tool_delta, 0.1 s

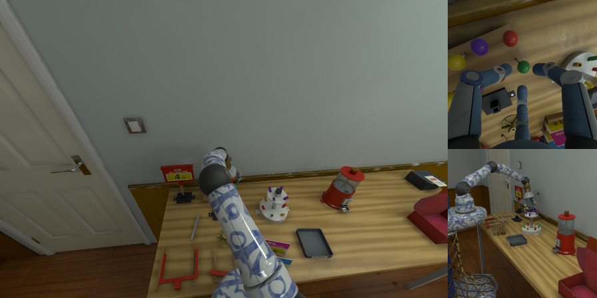R 56 723 638, 29 95 11, 77 -17 -62, 37, tips 0 -27 147, 23 13 146, -23 13 146. Base. Camera 845, 0 59 80, 100 0 0

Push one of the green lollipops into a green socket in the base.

R500501505501500500499t500501499i500500500m500500500 B500500500
